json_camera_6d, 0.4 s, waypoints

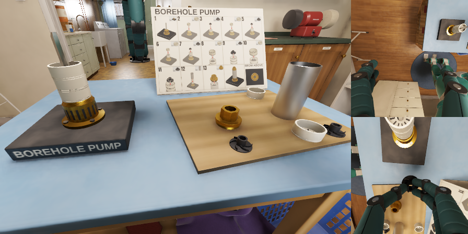R -74 -136 303, -1 86 51, -26 -50 83, 9, tips 0 -13 145, 12 14 146, -12 12 146. L -536 -287 -77, 0 86 52, 99 -7 11, 126, tips 0 75 145, 12 -74 147, -12 -74 147. Base. Head -8 31. Camera 207, 0 -86 -52
{"right": {"position": [-0.074, -0.136, 0.303], "rotation": [-0.965, 0.129, -0.230, -0.264, -0.499, 0.826], "gripper": 0.009, "thumb": [0.000, -0.013, 0.145], "index": [0.012, 0.014, 0.146], "middle": [-0.012, 0.012, 0.146]}, "left": {"position": [-0.536, -0.287, -0.077], "rotation": [-0.133, -0.511, 0.849, 0.991, -0.071, 0.112], "gripper": 0.126, "thumb": [0.000, 0.075, 0.145], "index": [0.012, -0.074, 0.147], "middle": [-0.012, -0.074, 0.147]}, "base": [0.000, 0.000, 0.000], "head": [-0.133, 0.543]}

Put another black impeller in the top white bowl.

{"right": {"position": [-0.174, -0.174, 0.231], "rotation": [-0.990, 0.065, -0.122, -0.138, -0.510, 0.849], "gripper": 0.000, "thumb": [0.000, -0.004, 0.141], "index": [0.012, 0.007, 0.144], "middle": [-0.012, 0.005, 0.144]}, "left": {"position": [-0.536, -0.287, -0.077], "rotation": [-0.133, -0.511, 0.849, 0.991, -0.073, 0.112], "gripper": 0.126, "thumb": [0.000, 0.075, 0.145], "index": [0.012, -0.074, 0.147], "middle": [-0.012, -0.074, 0.147]}, "base": [0.000, 0.000, 0.000], "head": [-0.132, 0.542]}
